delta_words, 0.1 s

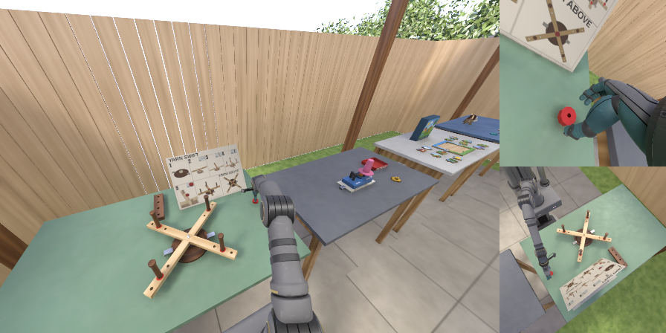R 34 675 718, 0 100 0, 3 0 100, 54, tips 13 6 104, 18 73 105, 3 72 105. Base. Camera 727, 0 55 84, 100 0 0

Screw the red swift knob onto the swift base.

R down 3 tipaway 0 close 1t500502500i500499500m500499500 B500500500
